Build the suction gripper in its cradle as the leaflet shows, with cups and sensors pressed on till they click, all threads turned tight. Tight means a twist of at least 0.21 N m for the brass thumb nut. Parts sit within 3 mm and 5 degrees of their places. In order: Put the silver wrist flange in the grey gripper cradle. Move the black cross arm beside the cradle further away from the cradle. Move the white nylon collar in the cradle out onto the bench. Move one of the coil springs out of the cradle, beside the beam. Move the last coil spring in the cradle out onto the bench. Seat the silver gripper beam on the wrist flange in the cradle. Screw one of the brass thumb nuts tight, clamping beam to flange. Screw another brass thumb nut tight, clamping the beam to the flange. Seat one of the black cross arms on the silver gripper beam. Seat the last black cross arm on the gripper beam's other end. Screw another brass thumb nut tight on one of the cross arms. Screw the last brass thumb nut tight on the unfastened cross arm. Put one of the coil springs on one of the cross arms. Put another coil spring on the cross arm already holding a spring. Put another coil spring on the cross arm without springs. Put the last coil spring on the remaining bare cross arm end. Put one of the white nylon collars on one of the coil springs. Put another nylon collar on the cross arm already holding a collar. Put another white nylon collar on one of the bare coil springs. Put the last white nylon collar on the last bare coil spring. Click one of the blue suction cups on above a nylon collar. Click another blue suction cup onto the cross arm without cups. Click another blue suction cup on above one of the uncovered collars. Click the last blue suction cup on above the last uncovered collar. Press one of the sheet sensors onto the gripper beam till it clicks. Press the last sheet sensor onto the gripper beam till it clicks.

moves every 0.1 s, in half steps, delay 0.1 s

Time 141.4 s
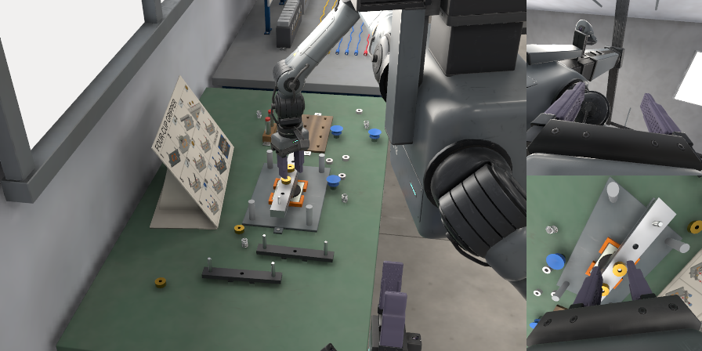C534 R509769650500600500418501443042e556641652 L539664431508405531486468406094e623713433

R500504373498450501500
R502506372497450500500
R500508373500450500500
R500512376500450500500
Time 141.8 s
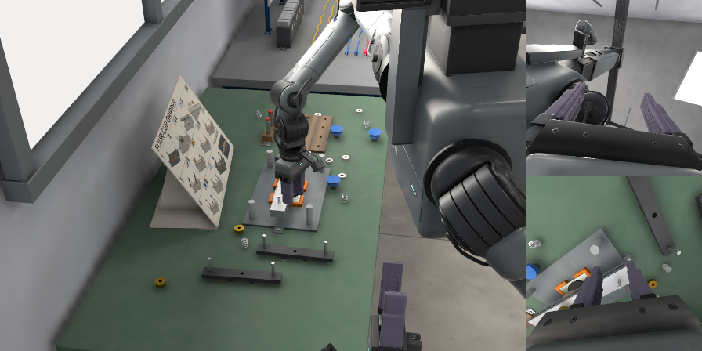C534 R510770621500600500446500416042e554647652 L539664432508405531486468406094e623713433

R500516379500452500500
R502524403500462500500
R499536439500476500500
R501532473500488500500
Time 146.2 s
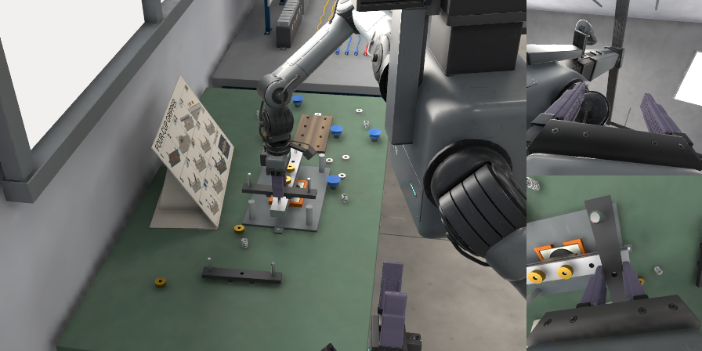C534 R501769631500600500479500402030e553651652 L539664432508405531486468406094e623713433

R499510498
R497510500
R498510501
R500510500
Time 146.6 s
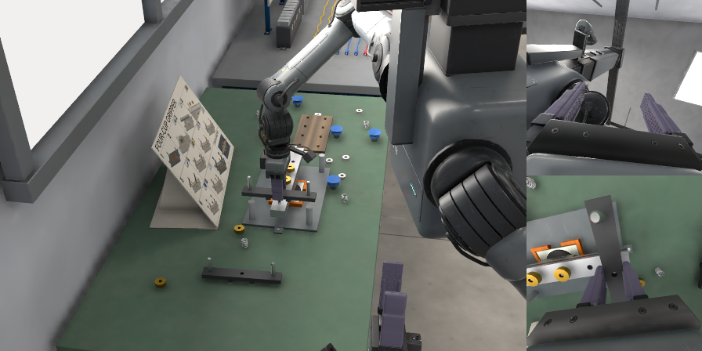C534 R500772631500600500479500402030e552653651 L539664432508405531486468406094e623713433

R500510500
R500510500
R500510500
R500510500
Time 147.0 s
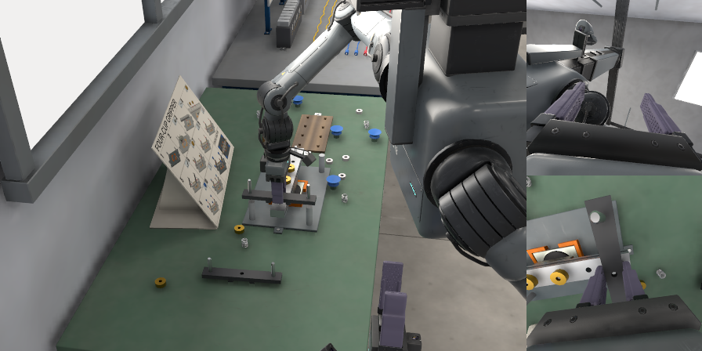C534 R500774631500600500479500402030e552655651 L539664432508405531486468406094e623713433

R498508501
R498508501
R500510500
R500510500
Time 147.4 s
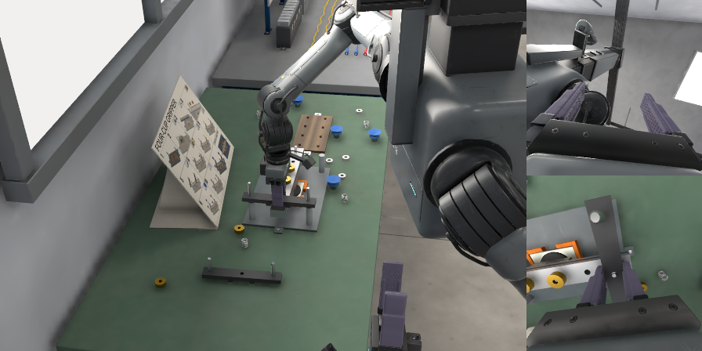C534 R500776631500600500479500402030e552657651 L539664432508405531486468406094e623713433

R500514500
R500498500
R501496502
hold
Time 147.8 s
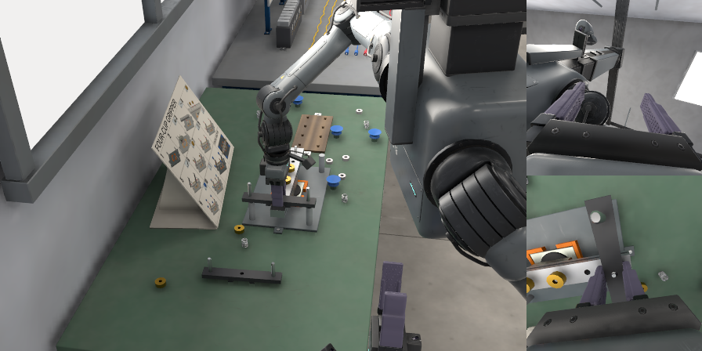C534 R500776631500600500479500402030e552657651 L539664432508405531486468406094e623713433

hold
hold
hold
R498500501
R498502501
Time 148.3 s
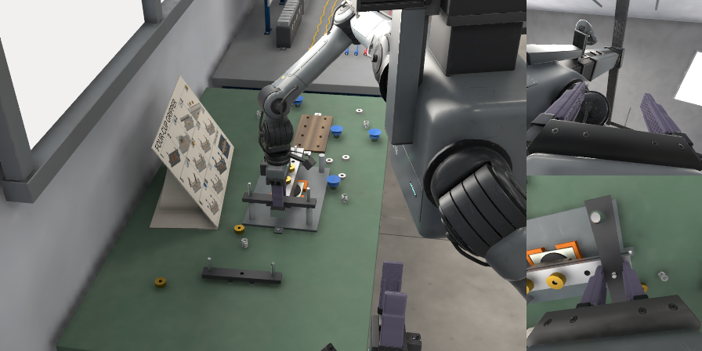C534 R500777631500600500479500402030e552657651 L539664432508405531486468406094e623713433

R497500500
hold
R500498500
hold
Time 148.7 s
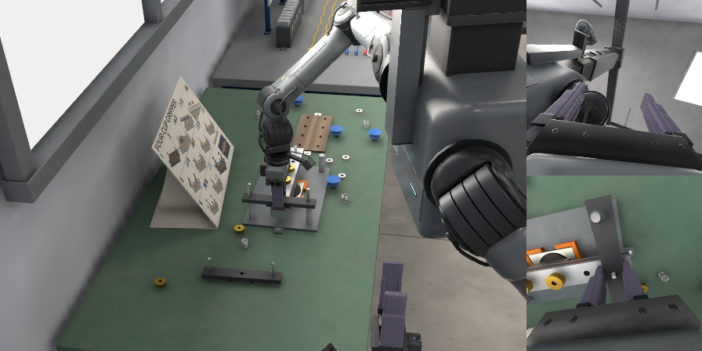C534 R500777631500600500479500402030e552658651 L539664432508405531486468406094e623713433

R503498500
hold
R500500500
R498500501
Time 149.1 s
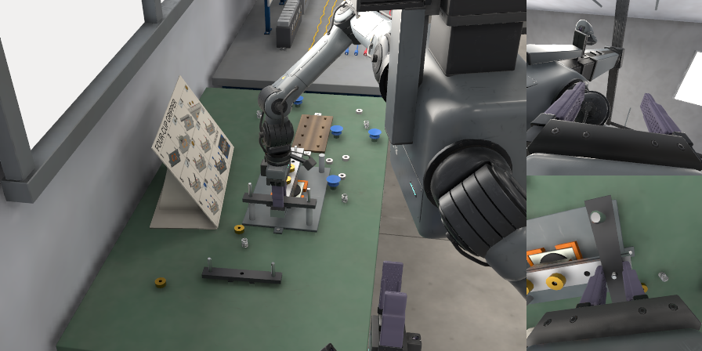C534 R501777631500600500479500402030e552657651 L539664432508405531486468406094e623713433

hold
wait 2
R499496498
R500492500
R498488501
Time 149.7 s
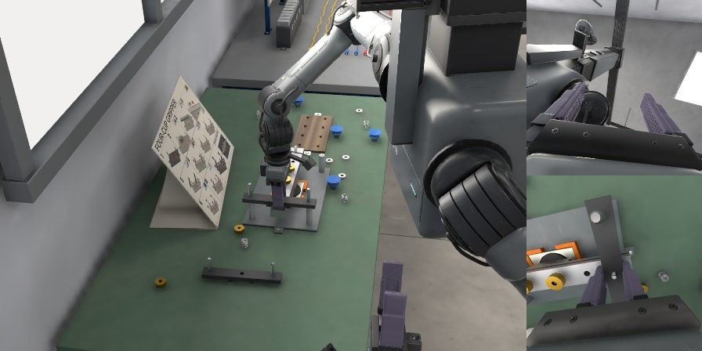C534 R500777631500600500479500402030e552657651 L539664432508405531486468406094e623713433

R500486500
R500488500
hold
R501500502
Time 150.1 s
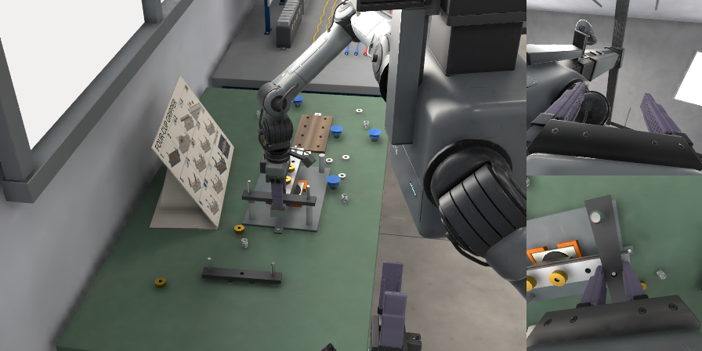C534 R500774631500600500479500402030e552655651 L539664432508405531486468406094e623713433

R500506500
R500510500
R500510500
R500510500
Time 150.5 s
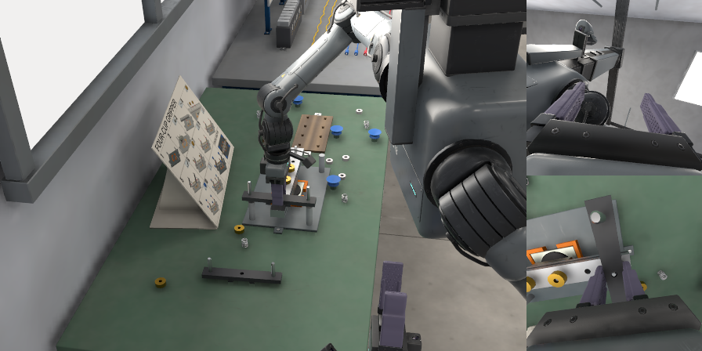C534 R500776631500600500479500402030e552657651 L539664432508405531486468406094e623713433

R500510500
R500508500
hold
R498500501
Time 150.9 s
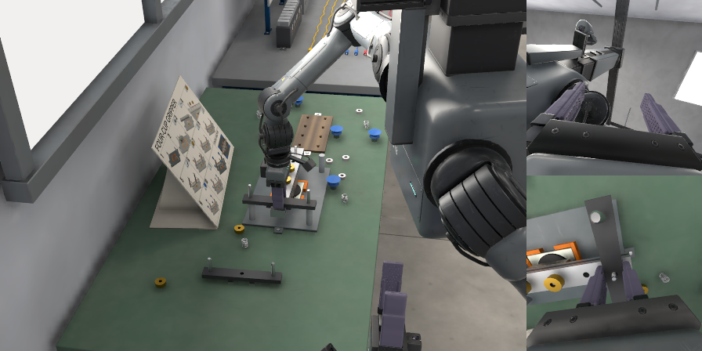C534 R501778631500600500479500402030e552658651 L539664432508405531486468406094e623713433

hold
hold
R500502500500500500510
R500502500500500500508
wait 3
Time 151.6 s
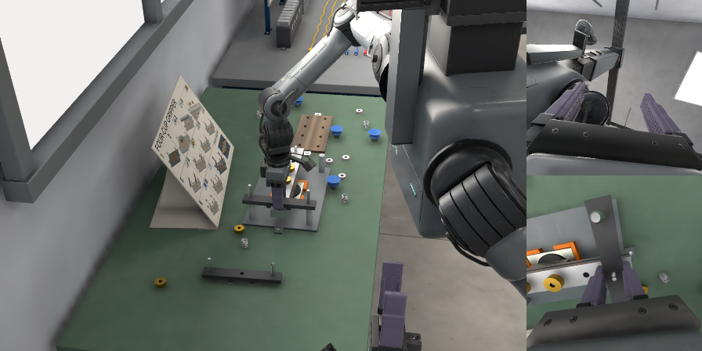C534 R500778631500600500479500402035e552658651 L539664432508405531486468406094e623713433

hold
R499490498
R497464497
R491446482500500500504
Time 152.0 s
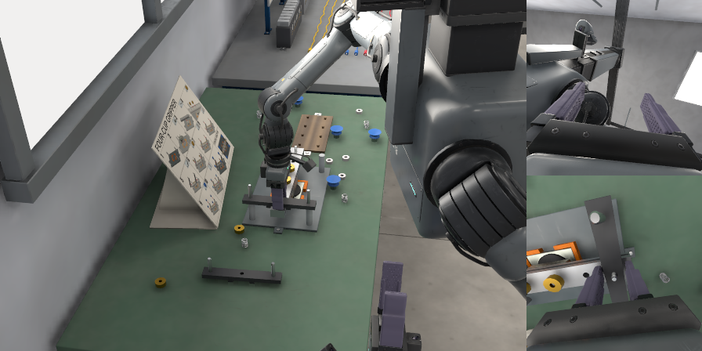C534 R500778631500600500479500402038e552658651 L539664432508405531486468406094e623713433

R473458442502498499500
R456482404
R448502385500496500500
R448510385500496500500
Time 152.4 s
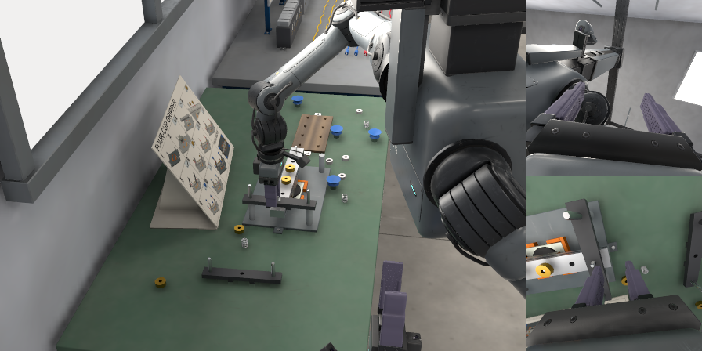C534 R495769619500600500479500402038e549661650 L539664432508405531486468406094e623713433

R448516388500496500500e436596449
R446520386500496500500e421570443
R448520388e408542441
R453520401500498500500e412524443
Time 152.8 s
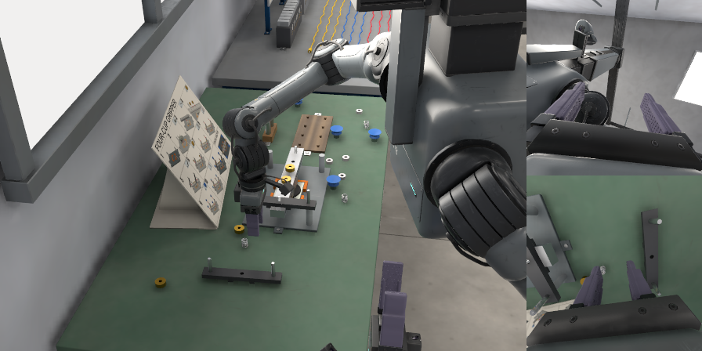C534 R483773593500600500483500402042e535681639 L539664432508405531486468406094e623713433

R468524428500496500500e434514453
R482522455
R492512481
hold
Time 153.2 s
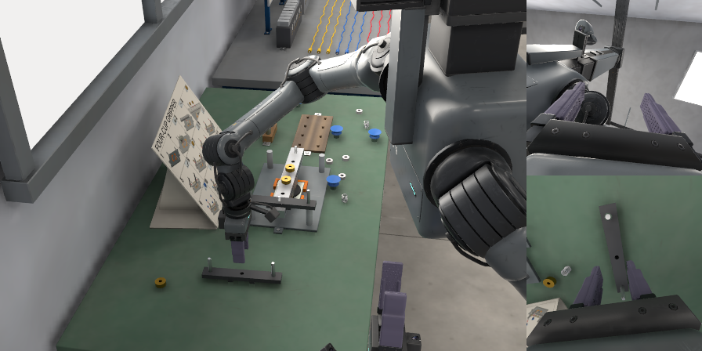C534 R475777576500600500485500401042e520686629 L539664431508405531486468406094e623713433

hold
hold
R502522499
R503542500
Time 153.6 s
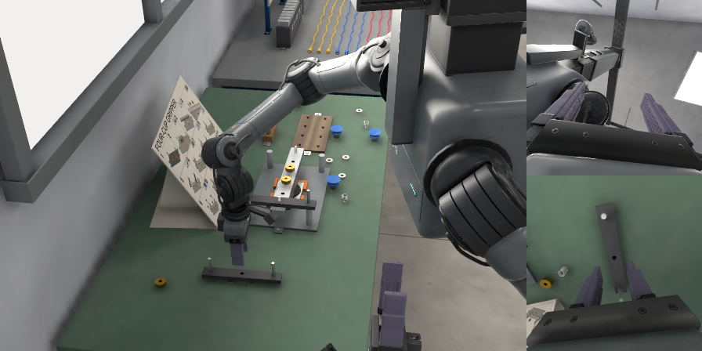C534 R475778576500600500484500401042e520686628 L539664432508405531486468406094e623713433

R503550500
R500550500
R500546500
R501538502
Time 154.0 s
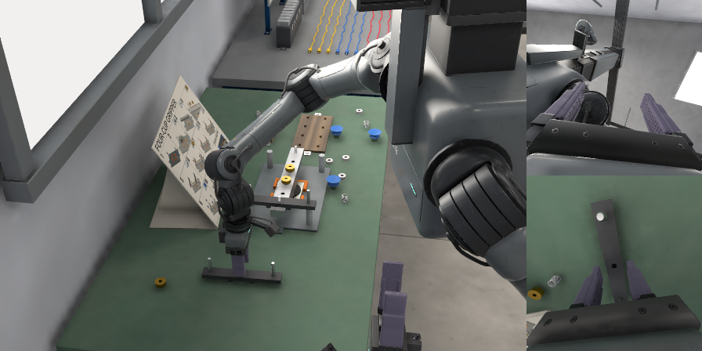C534 R475788576500600500484500401042e521690626 L539664432508405531486468406094e623713433

R500522500
hold
hold
R500500500500500500460
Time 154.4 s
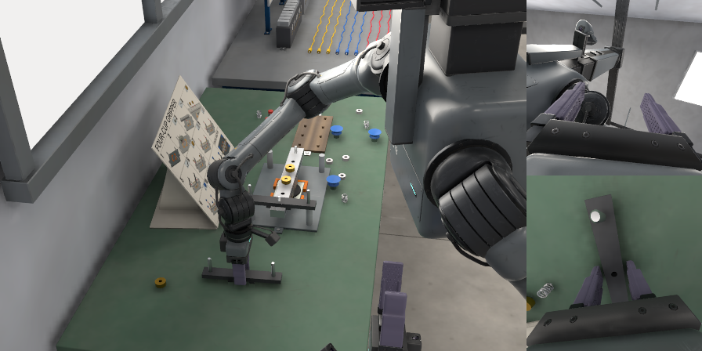C534 R475794576500600500484500401042e521693624 L539664432508405531486468406094e623713433

R500500500500500500460
R500500500500500500460
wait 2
R500500500500500500470
hold
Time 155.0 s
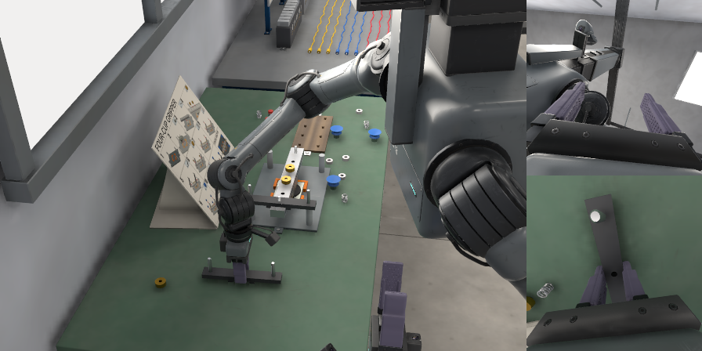C534 R475794576500600500484500401030e521693624 L539664432508405531486468406094e623713433

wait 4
R500470500
R500438503
R500408513
R507394528e497432541
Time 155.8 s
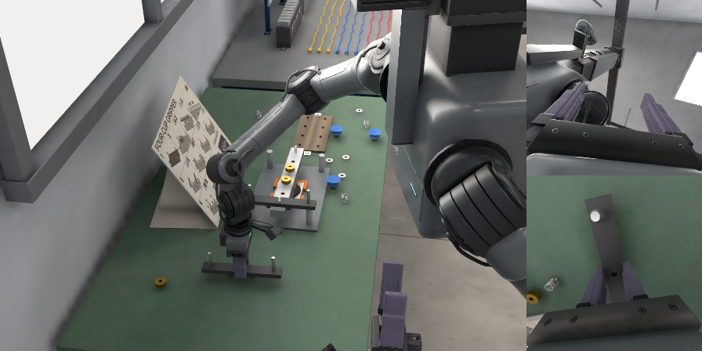C534 R475787576500600500485500401030e521690627 L539664431508405531486468406094e623713433

R517402556e516420554
R527422584500502500500
R533448602
R535466610500502497500
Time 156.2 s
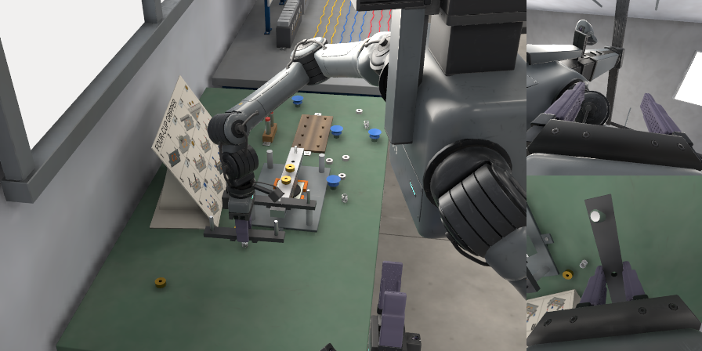C534 R479766588499600500484500401030e527675638 L538664432508405531486468406094e623713433

R535476613
R536482615500502500500
R538488616
R538492616
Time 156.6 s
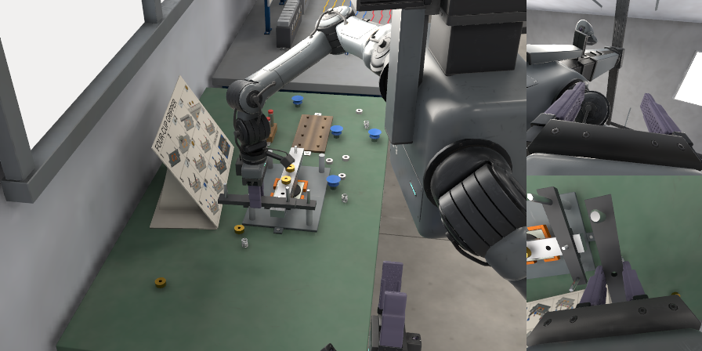C534 R487761613501600500483500402030e542660648 L539664432508405531486468406094e623713433

R538496616500502500500
R538498616
R539498618
R538500616
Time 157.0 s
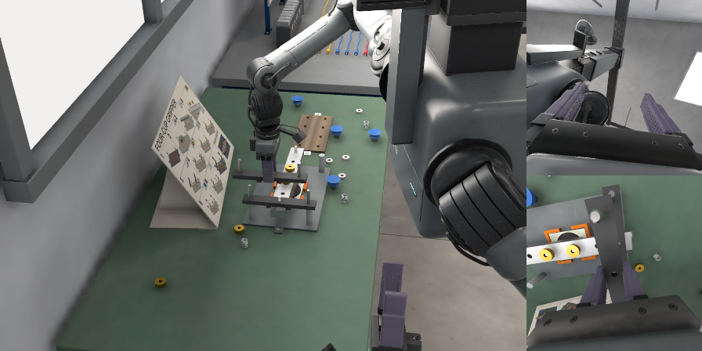C534 R496760639501600500482500402030e554648652 L539664432508405531486468406094e623713433

R538502616500502500500
R538504616
R538504616501502502500
R536508615
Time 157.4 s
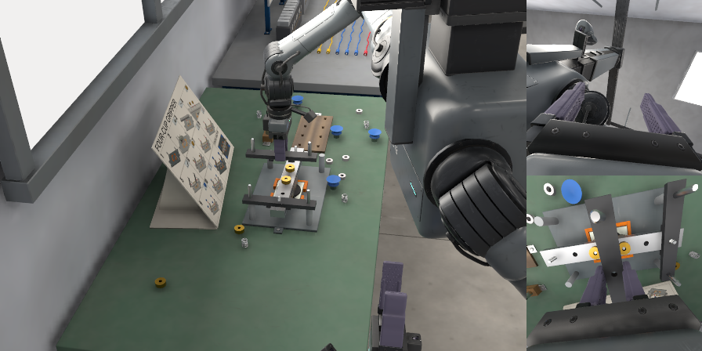C534 R504761665501600499481499402030e558642652 L539664432508405531486468406094e623713433

R537514612502502499500
R534520602
R523530569
R512536537
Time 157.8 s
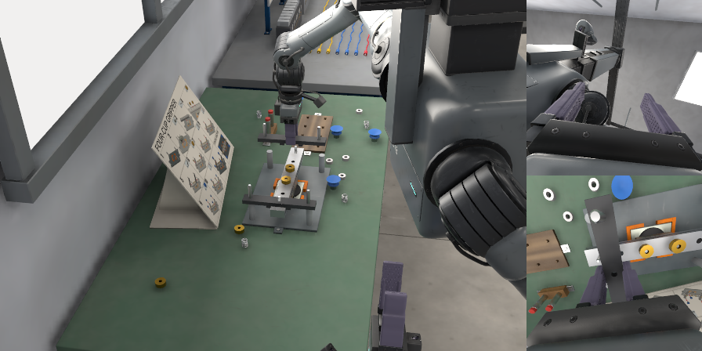C534 R512764690500600499480499402030e556646652 L539664432508405531486468406094e623713433

R506524513
hold
hold
hold
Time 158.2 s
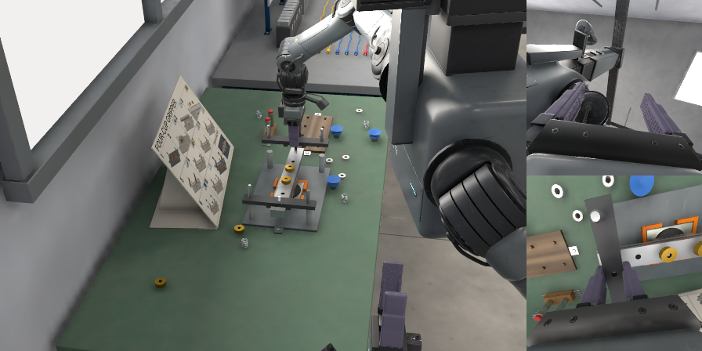C534 R514769695500600500480500402030e554651652 L539664431508405531486468406094e623713433

hold
hold
R498502501
R500506500500502500500
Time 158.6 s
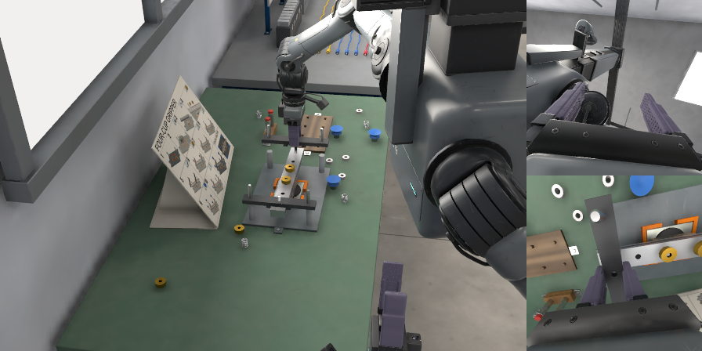C534 R514769695500600500480500402030e554651652 L539664432508405531486468406094e623713433

R502508499
R500510500500502500500
R500510500
R500510500
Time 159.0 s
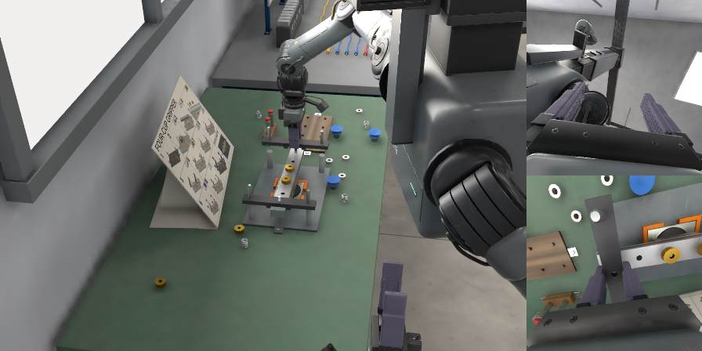C534 R514771694500600500478500402030e553653652 L539664432508405531486468406094e623713433

R500510500
R500510500
R500510500
R500510500
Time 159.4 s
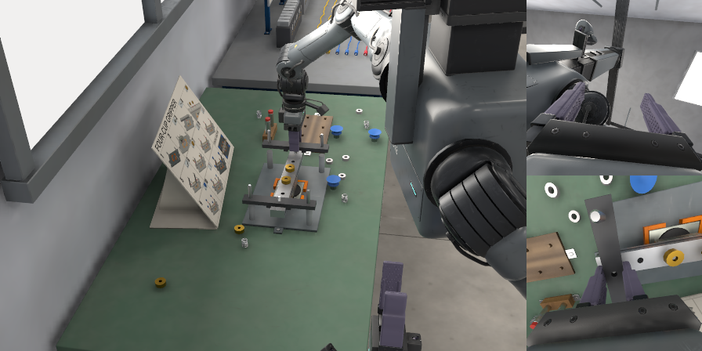C534 R514774694500600500478500402030e553655651 L539664431508405531486468406094e623713433

R498510501
R498508501
R498508501
R500510500
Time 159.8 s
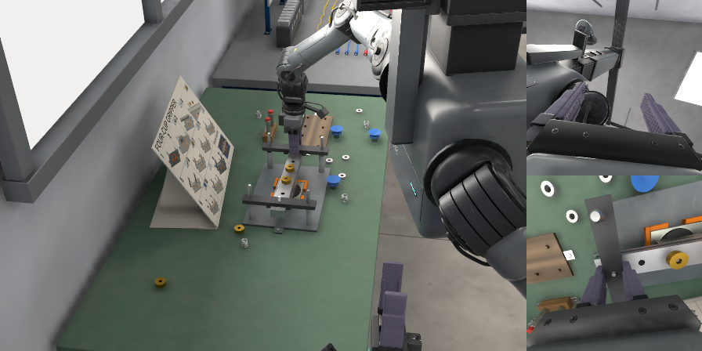C534 R514776694501600500478500402030e552657651 L539664431508405531486468406094e623713433

R500510500
R500514500
R499514498
R500498497
